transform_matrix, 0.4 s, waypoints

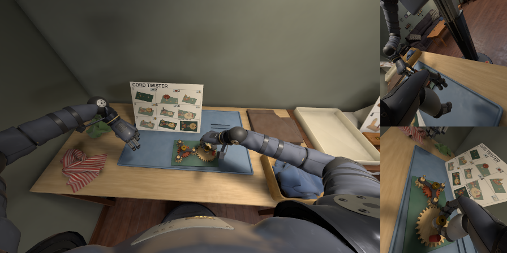R 433 -140 76, 0 0 -100, 66 75 0, 19, tips 13 30 124, 24 64 125, 6 64 124, -10 43 56, -22 42 51. L 460 239 145, -1 0 -100, 64 77 0, 38, tips 15 -21 124, 24 -73 126, 6 -74 125, -10 -41 66, -21 -39 60. Camera 124 -10 691, 60 -7 -79, -12 -99 0
right matrix: -0.748 0.664 -0.003 0.433 0.664 0.748 -0.002 -0.140 0.001 -0.003 -1.000 0.076; gripper: 0.019; thumb: 0.013 0.030 0.124; index: 0.024 0.064 0.125; middle: 0.006 0.064 0.124; ring: -0.010 0.043 0.056; little: -0.022 0.042 0.051
left matrix: -0.767 0.641 -0.005 0.460 0.641 0.767 0.003 0.239 0.006 -0.001 -1.000 0.145; gripper: 0.038; thumb: 0.015 -0.021 0.124; index: 0.024 -0.073 0.126; middle: 0.006 -0.074 0.125; ring: -0.010 -0.041 0.066; little: -0.021 -0.039 0.060

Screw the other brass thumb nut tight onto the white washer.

right matrix: -0.016 1.000 -0.002 0.433 1.000 0.016 -0.007 -0.140 -0.007 -0.002 -1.000 0.076; gripper: 0.005; thumb: 0.017 0.048 0.118; index: 0.022 0.055 0.122; middle: 0.005 0.057 0.122; ring: -0.011 0.042 0.056; little: -0.021 0.041 0.051
left matrix: -0.767 0.641 -0.005 0.460 0.641 0.767 0.002 0.240 0.005 -0.001 -1.000 0.145; index: 0.023 -0.073 0.125; ring: -0.010 -0.041 0.065; little: -0.022 -0.039 0.059
